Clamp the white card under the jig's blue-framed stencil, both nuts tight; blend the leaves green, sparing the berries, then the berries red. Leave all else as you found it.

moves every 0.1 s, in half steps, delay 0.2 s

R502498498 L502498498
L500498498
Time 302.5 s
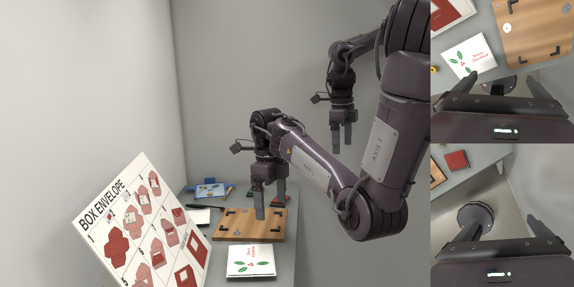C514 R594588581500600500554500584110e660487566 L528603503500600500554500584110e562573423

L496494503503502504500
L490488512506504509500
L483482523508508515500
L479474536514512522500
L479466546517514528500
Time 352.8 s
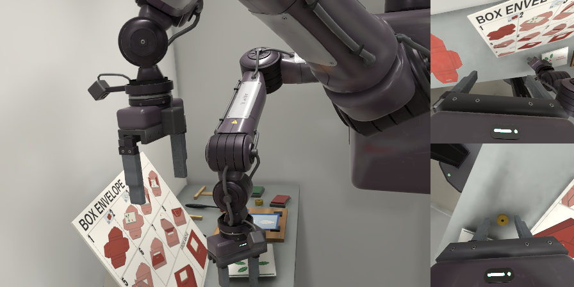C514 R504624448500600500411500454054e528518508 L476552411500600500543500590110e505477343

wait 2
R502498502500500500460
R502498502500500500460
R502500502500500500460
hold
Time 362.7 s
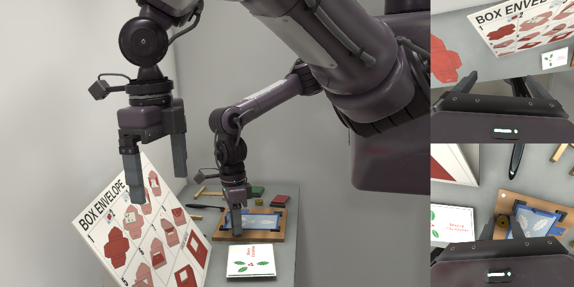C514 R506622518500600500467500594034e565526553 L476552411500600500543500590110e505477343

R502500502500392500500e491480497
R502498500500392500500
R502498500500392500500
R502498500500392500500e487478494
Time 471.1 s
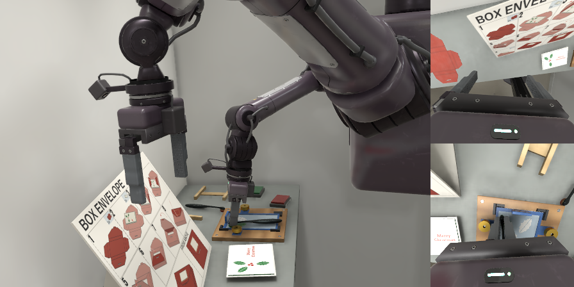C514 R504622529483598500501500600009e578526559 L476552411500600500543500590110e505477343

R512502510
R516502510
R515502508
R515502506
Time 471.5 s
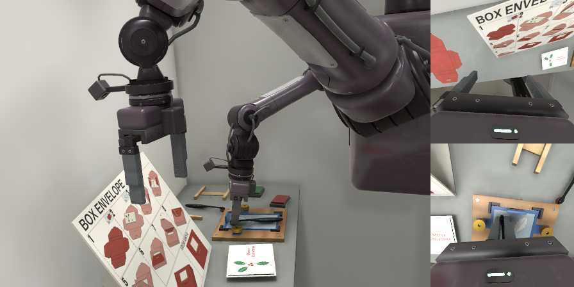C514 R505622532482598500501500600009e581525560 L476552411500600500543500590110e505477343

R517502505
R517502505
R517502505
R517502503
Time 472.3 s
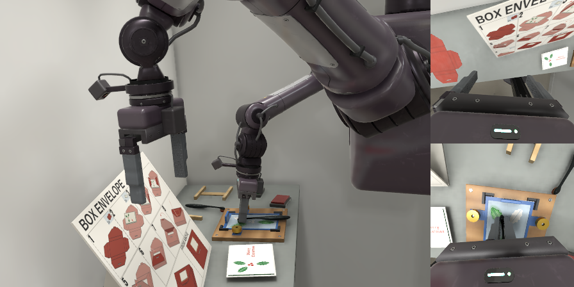C514 R511622534482598500501500600009e586525561 L476552411500600500543500590110e505477343

R509502491e494498499
R504502487
R500502486
R496502486
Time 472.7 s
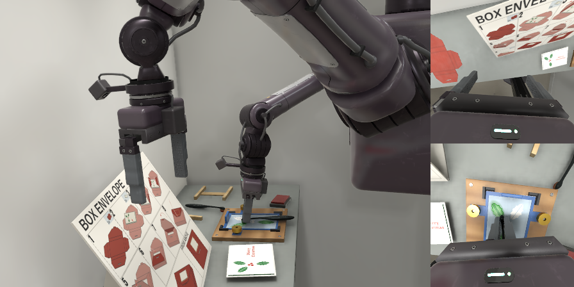C514 R513622533482598501501500600009e588524561 L477552411500600500543500590110e505477343

R492502487
R492502489
R490502489
R491502491
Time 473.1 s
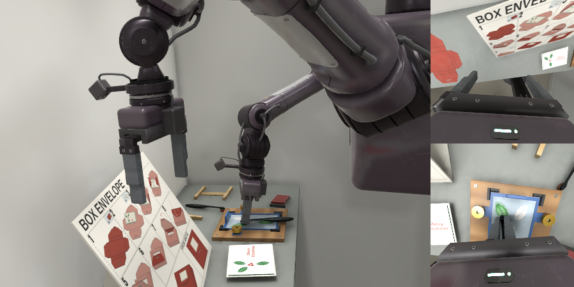C514 R512622531483598501501500600009e586524561 L477552411500600500543500590110e505477343

R491502491
R489502492
R489502494
R489502496
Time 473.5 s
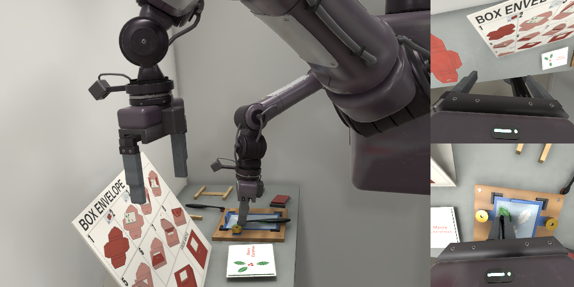C514 R510622529483598500501500600009e583525560 L476552411500600500543500590110e505477343

R489502498
R488502500
R488502502
R493502505
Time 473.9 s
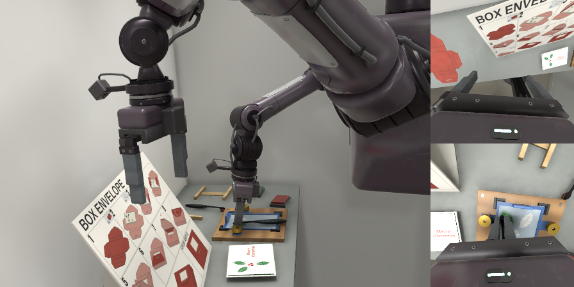C514 R507622528483598500501500600009e580525559 L476552411500600500543500590110e505477343

R500502510
R508502511
R512502510
R514502510
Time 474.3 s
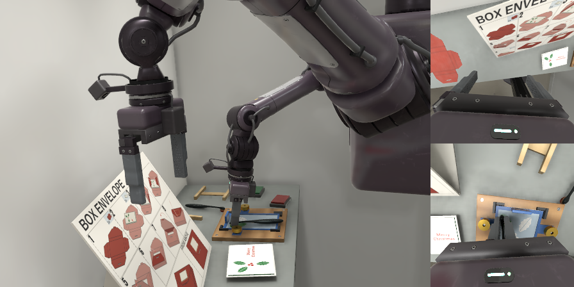C514 R505622530482598500501500600009e580525559 L476552411500600500543500590110e505477343

R516502510
R515502508
R515502508
R517502507
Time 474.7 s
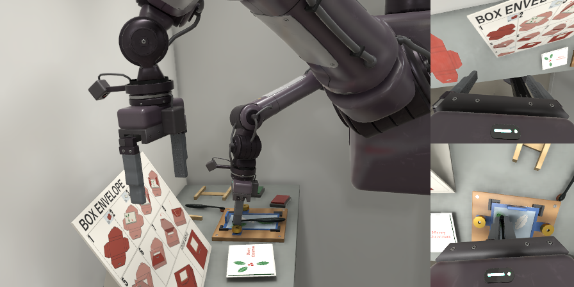C514 R507622532482598500501500600009e582525560 L476552411500600500543500590110e505477343

R517502505
R517502503
R518502501
R516502499
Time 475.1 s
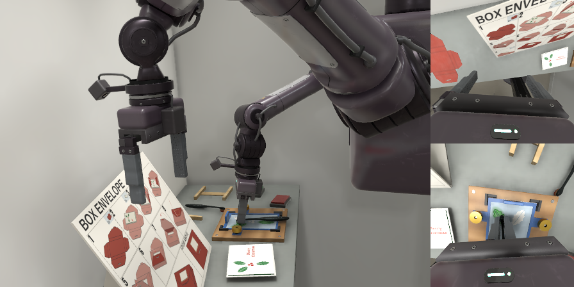C514 R510622533482598500501500600009e586525561 L476552411500600500543500590110e505477343

R509502494
R500502490
R494502489
R492502489
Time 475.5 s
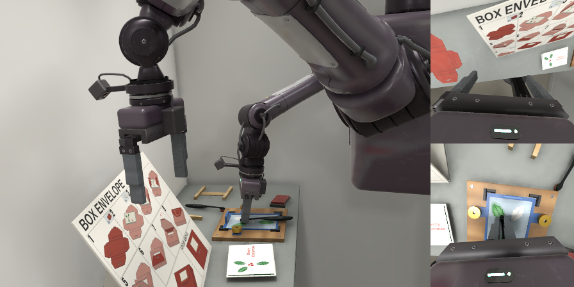C514 R512622533482598501501500600009e587525561 L477552411500600500543500590110e505477343

R490502489
R488502490
R489502492
R491502493
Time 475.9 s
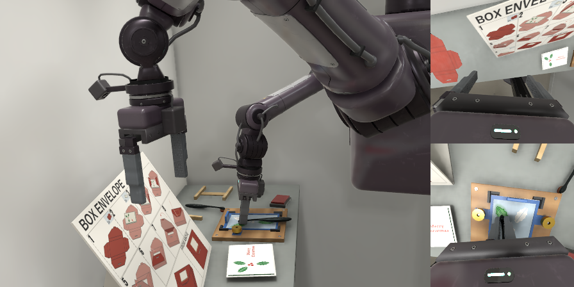C514 R511622531483598501501500600009e584525561 L476552411500600500543500590110e505477343

R489502494
R489502496
R489502498e481496495
R492502499
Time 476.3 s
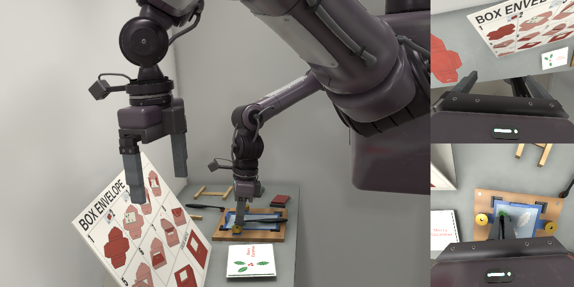C514 R507622530483598500501500600009e581526560 L477552411500600500543500590110e505477343

R500502502
R509502505
R513502508
R515502508
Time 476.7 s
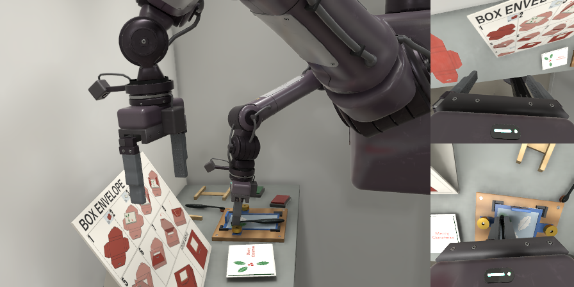C514 R506622530482598500501500600009e580525560 L476552411500600500543500590110e505477343

R515502506
R515502506
R515502508
R515502508
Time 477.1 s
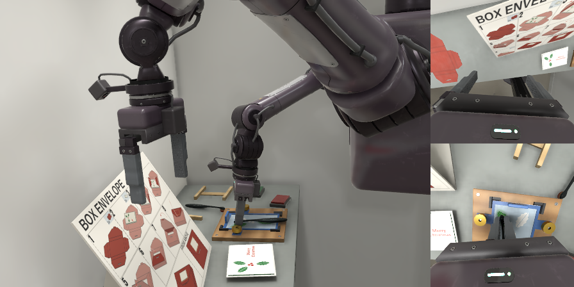C514 R508622531482598500501500600009e582525560 L477552411500600500543500590110e505477343

R515502506
R515502506
hold
R506502501
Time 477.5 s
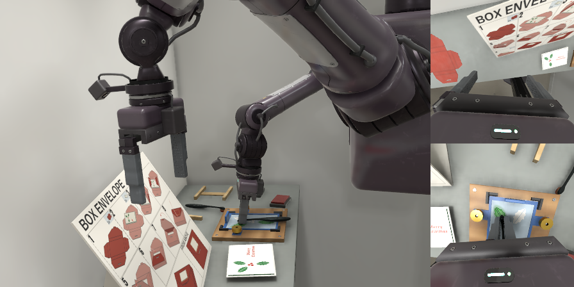C514 R511622533482598500501500600009e586524561 L476552411500600500543500590110e505477343

hold
hold
R504488499
R505472503
R505448521500502500500
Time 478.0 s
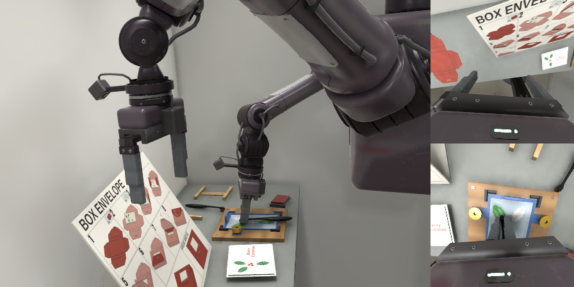C514 R512622533482598500501500600009e586524561 L476552411500600500543500590110e505477343

R511438543500504500500
R520456574500508500500
R526484601500510498500
R527496617500510498500e535490503
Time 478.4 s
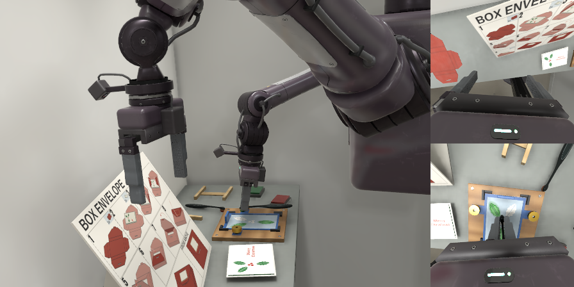C514 R513612538483598501502500600009e591521562 L476552411500600500543500590110e505477343

R527500619502510500500e529490502
R527498617502512500500e520494501
R528498613500512500500
R528496613500510500500
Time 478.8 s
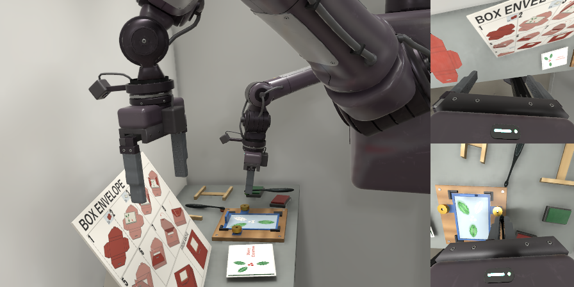C514 R518610562484599502510500600009e600519563 L477552411500600500543500590110e505477343

R527502609502510500500
R522522590502510500500
R516540562
R509544529502502500500
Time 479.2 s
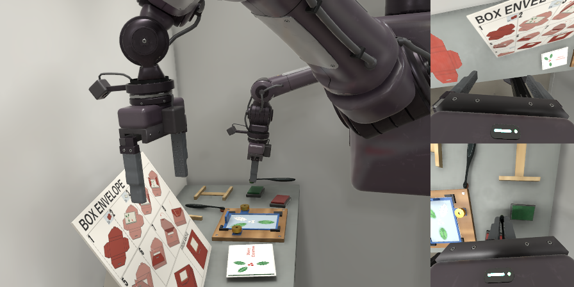C514 R525611590484599503519500598009e601519563 L477552411500600500543500590110e505477343

R503536508
R502522500
R503508504500500500500
R503500508
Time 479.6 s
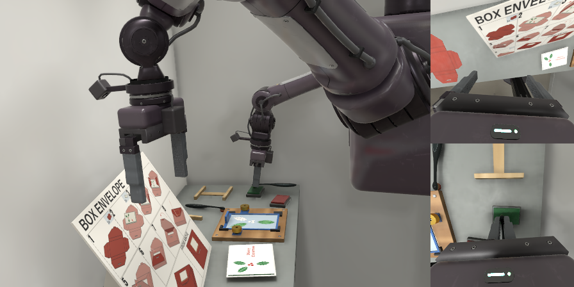C514 R526620597484599504521500598009e599522563 L476552411500600500543500590110e505477343

R506500509
R506500511
R506500511
R506500509
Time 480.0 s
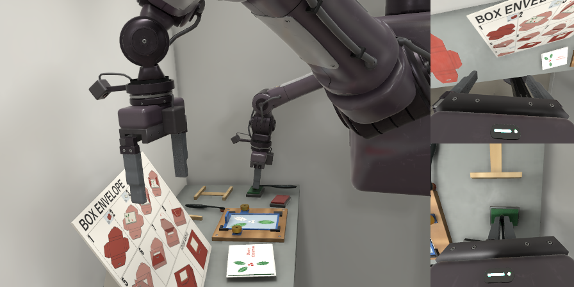C514 R527621598484599504521500598009e598523563 L477552411500600500543500590110e505477343

R505500507
R505500505
R503500504
R502500502
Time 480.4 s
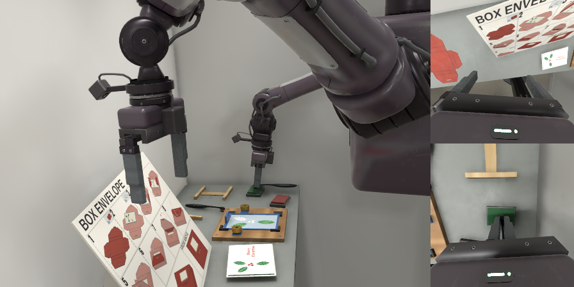C514 R528621601484599504521500598009e597523563 L477552411500600500543500590110e505477343

hold
hold
R502484500
R499468494e500482500
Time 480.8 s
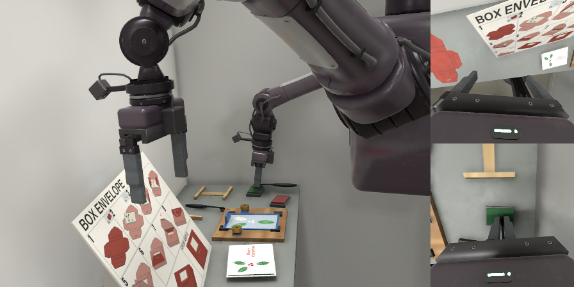C514 R528621602484599504521500598009e597523563 L477552411500600500543500590110e505477343

R489452467500504500500
R478448435500506500500
R467466406500506500500
R458486387500508500500
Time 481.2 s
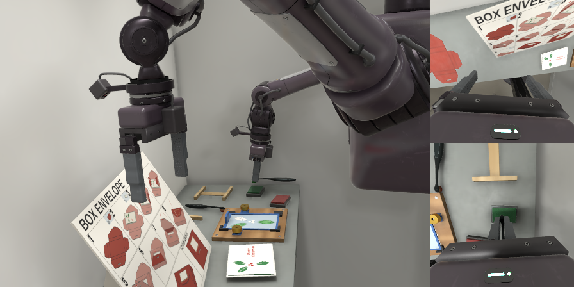C514 R525612595484599504523500597009e600519563 L477552412500600500543500590110e505477343

R457498379500510500500
R455498380500510500500e461504498
R455498382498510500500e453500497
R457502383498510500500e444504495
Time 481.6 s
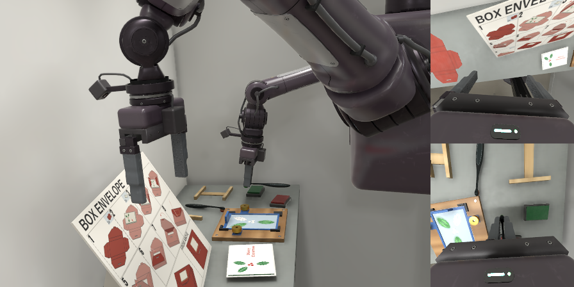C514 R517611573485599506529499596009e599520563 L477552411500600500543500590110e505477343

R464520398500508500500e440514491
R471536418500506500500e444522489
R485542454e460520490
R496534485
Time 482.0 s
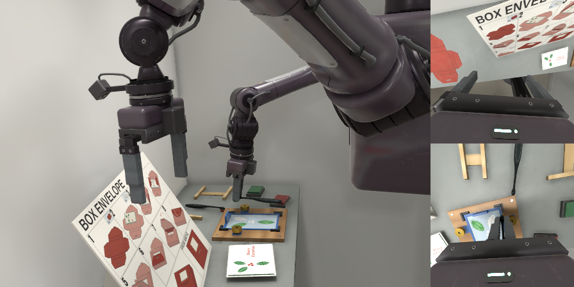C514 R508614549485599506535499594009e588521562 L476552411500600500543500590110e505477343

R502520498
hold
hold
hold
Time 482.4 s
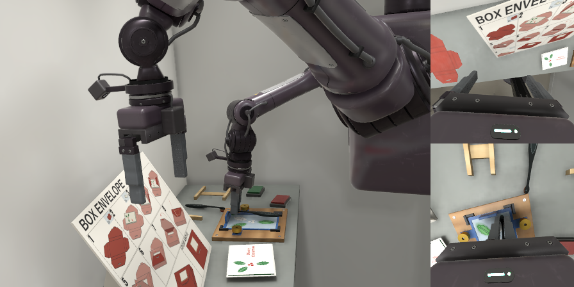C514 R506620546485599506536500593009e583524560 L476552411500600500543500590110e505477343

R502502500500500502500
R502506500
R504508499
R502508500
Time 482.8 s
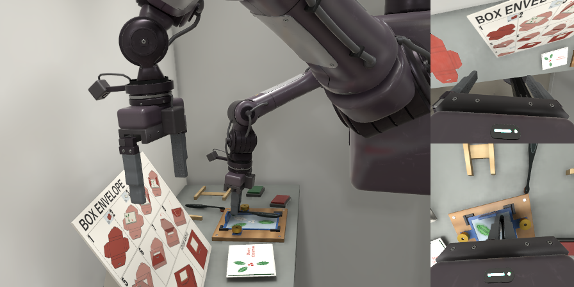C514 R506621546484599506536500593009e583524560 L476552411500600500543500590110e505477343

R501504494
R502502488
R504502485
R506502485
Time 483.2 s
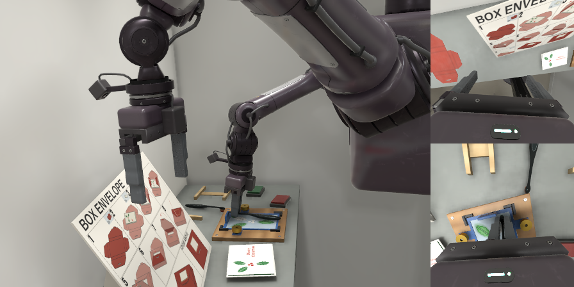C514 R506622545484599506536500593009e583525560 L477552411500600500543500590110e505477343

R508502487
R510502486
R512502488
R515502490
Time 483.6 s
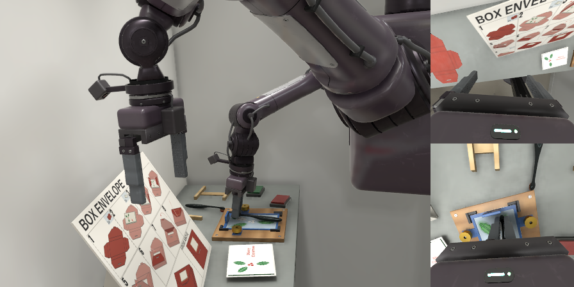C514 R507622542484598506536500593009e583525560 L476552411500600500543500590110e505477343

R515502490
R515502490
R515502494
R515502494
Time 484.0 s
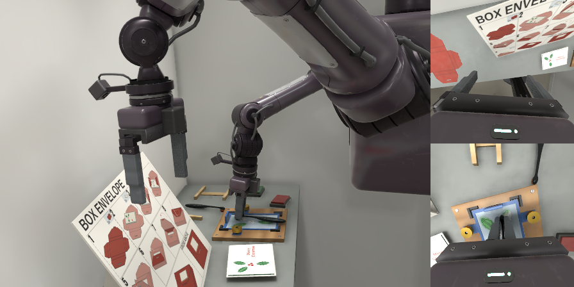C514 R510622540484598506536500593009e585525561 L477552411500600500543500590110e505477343

R515502496
R516502497
R516502499
R514502502
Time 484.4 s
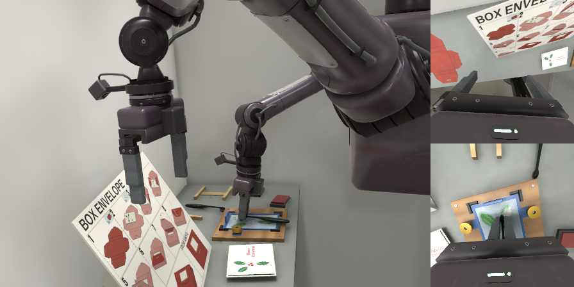C514 R512622539484598506536500593009e586525561 L476552411500600500543500590110e505477343

R511502506
R508502511
R502502514
R498502512
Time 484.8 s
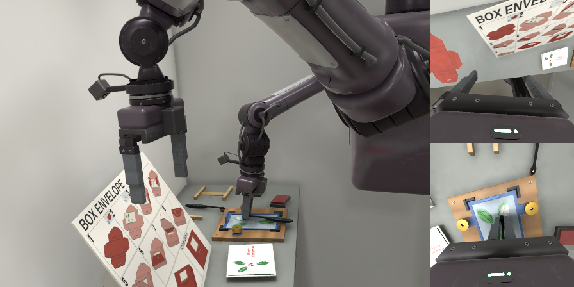C514 R514622540484599506536500593009e589525561 L477552411500600500543500590110e505477343

R496502513
R496502513
R494502511
R492502511
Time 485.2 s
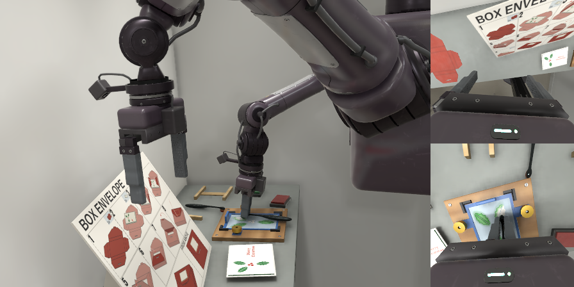C514 R513622543484599506536500593009e589525561 L476552411500600500543500590110e505477343

R491502509
R491502507
R491502506
R489502506
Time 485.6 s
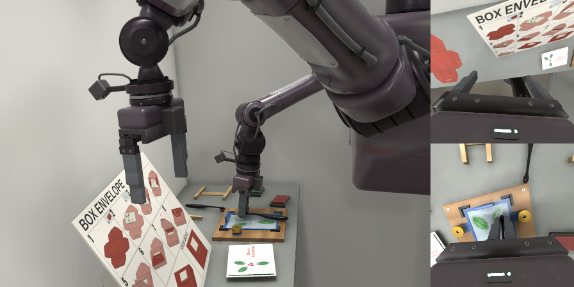C514 R511622545484599506536500593009e587525561 L477552411500600500543500590110e505477343

R489502506
R488502504
R490502500e483498497
R491502495e483496497
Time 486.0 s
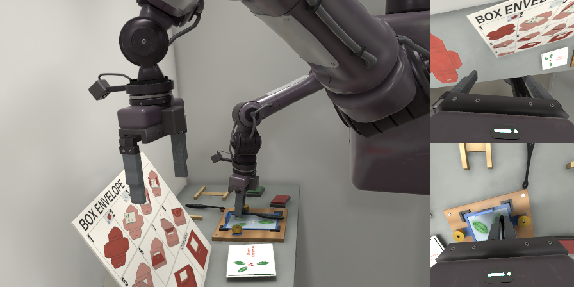C514 R508622546484599506536500593009e585525561 L477552411500600500543500590110e505477343

R496502490
R504502487
R508502487
R510502488
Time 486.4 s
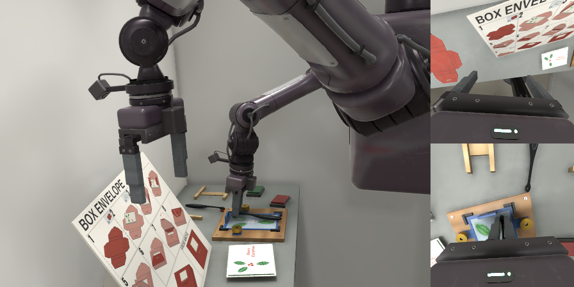C514 R507622544484599506536500593009e584525560 L476552411500600500543500590110e505477343

R512502488
R514502488
R515502490
R515502490
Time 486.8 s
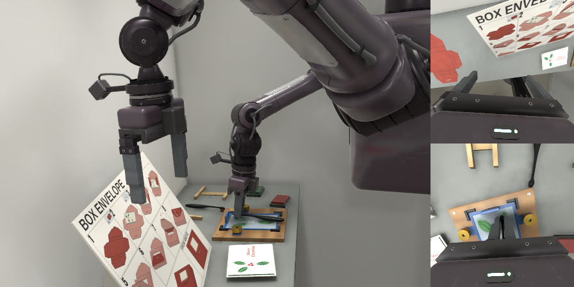C514 R509622542484598506536500593009e584525561 L477552411500600500543500590110e505477343

R515502492
R515502494
R515502496
R514502498
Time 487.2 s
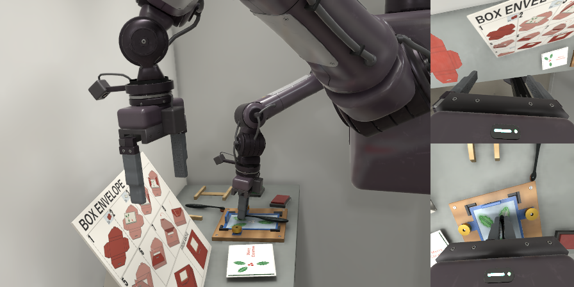C514 R511622540484598506536500593009e586525561 L476552411500600500543500590110e505477343

R509502503
R504502510
R498502512
R494502511
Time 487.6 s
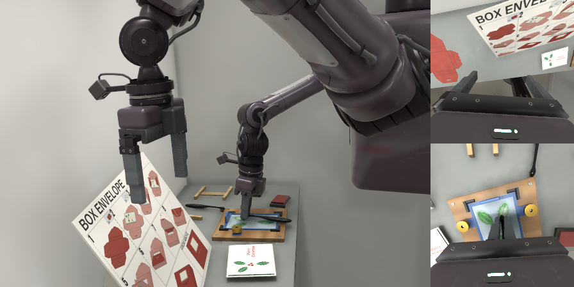C514 R513622541484599506536500593009e588525561 L477552411500600500543500590110e505477343

R493502509
R492502511
R491502509
R491502507
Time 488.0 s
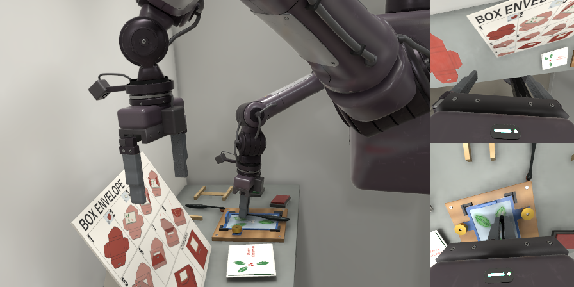C514 R512622543484599506536500593009e587525561 L477552411500600500543500590110e505477343

R491502507
R489502508
R488502504
R490502502
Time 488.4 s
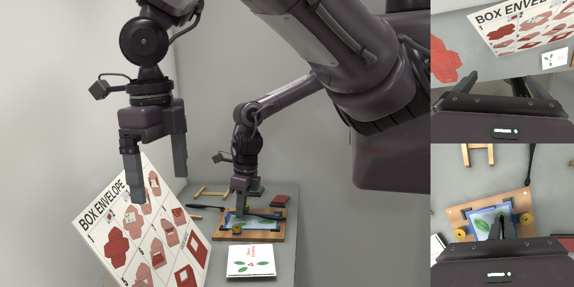C514 R509622545484599506536500593009e586525561 L477552411500600500543500590110e505477343

R499502496
R507502493
R511502492
R513502492
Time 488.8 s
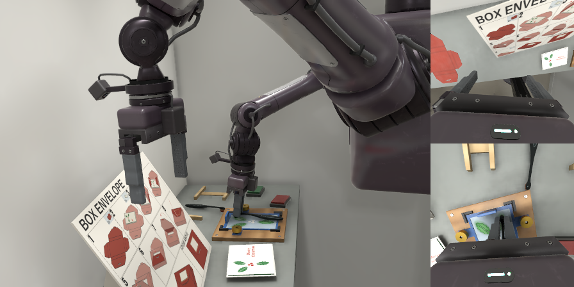C514 R508622544484599506536500593009e585525561 L476552411500600500543500590110e505477343

R513502490
R513502490
R511502490
R511502492
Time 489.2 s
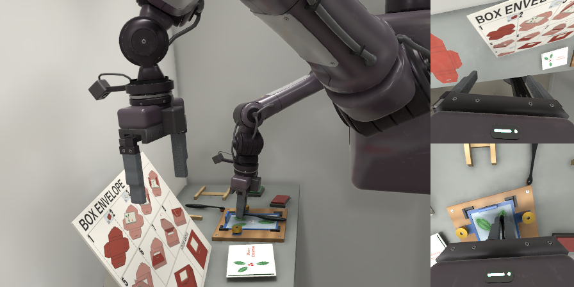C514 R510622543484598506536500593009e586525561 L477552411500600500543500590110e505477343

R513502492
R513502492
R509502494
hold
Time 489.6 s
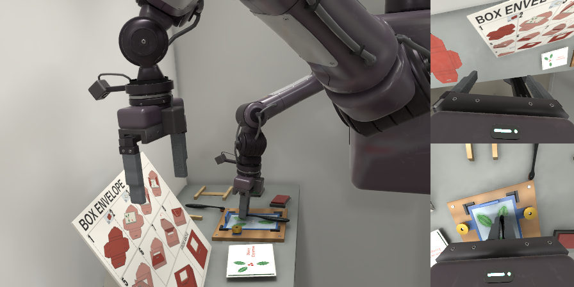C514 R512622541484598506536500593009e587525561 L476552411500600500543500590110e505477343

hold
R502488498e494488501
R504472501
R505448519
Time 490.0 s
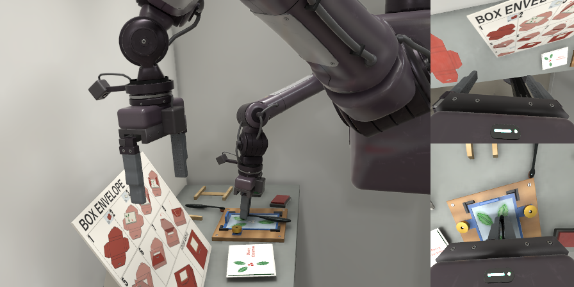C514 R513622541484599506536500593009e588525561 L476552411500600500543500590110e505477343

R513438543500498500500
R522456575500494498500
R528482603500492498500
R530496615500492500500
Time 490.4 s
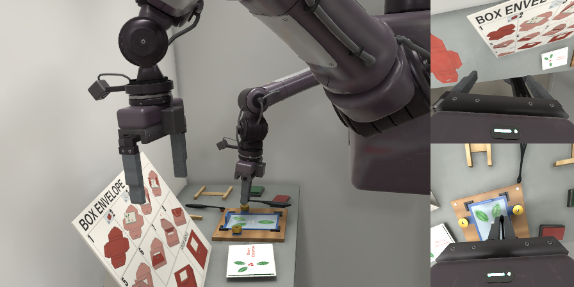C514 R514611547484599506535500594009e592521562 L476552411500600500543500590110e505477343

R531500617500492500500
R532500614500492498500e516494499
R532498612500492498500e502492500
R530498613502492500500e492496501
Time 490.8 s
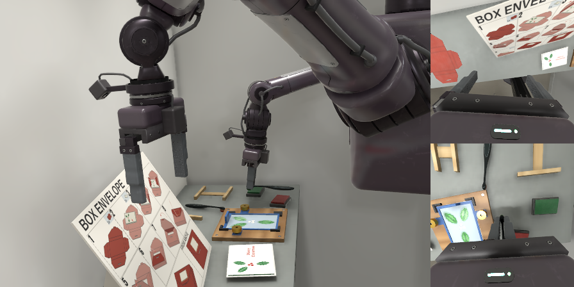C514 R522611576485599504528501596009e602519563 L477552411500600500543500590110e505477343

R527502609502492500500e480500499
R524520587502494500500
R518540562502496500500
R509544531
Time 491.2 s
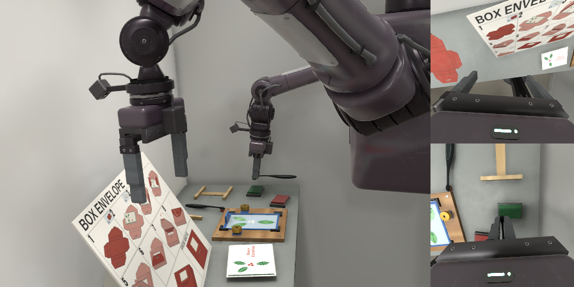C514 R527611597485599503523500597009e601519563 L477552411500600500543500590110e505477343

R503536506500498500500
R501522492
R500508488
R498500486
